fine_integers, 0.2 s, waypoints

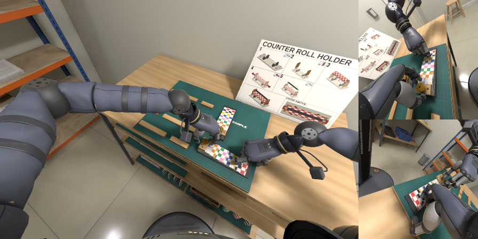R 323 -275 24, 0 2 -100, 8 100 2, 34, tips 15 13 110, 15 81 110, 7 43 74, -10 40 66, -21 39 60. L 409 -121 71, 0 0 -100, 3 100 0, 36, tips 15 -21 124, 24 -72 126, 6 -72 125, -10 -41 65, -22 -39 59. Base. Head -3 51. Camera 125 -5 560, 63 -4 -78, -6 -100 0
32291,-27498,2417,1288,31378,286,3413,1539,1313,10983,1518,8110,10979,654,4343,7405,-978,4027,6620,-2107,3890,5973,40918,-12076,7067,476,31389,60,3562,1522,-2136,12411,2403,-7222,12555,640,-7174,12493,-980,-4058,6485,-2158,-3878,5878,0,0,0,-586,8912

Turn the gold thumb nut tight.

32298,-27590,1879,1294,31408,32,3743,1536,1320,10983,1418,8610,11279,655,4344,7416,-986,3984,6561,-2081,3882,5976,40939,-12101,7083,-4441,31084,68,3596,1507,-2182,12413,2401,-7227,12553,644,-7190,12499,-983,-4060,6499,-2134,-3884,5891,0,1,0,-580,8912
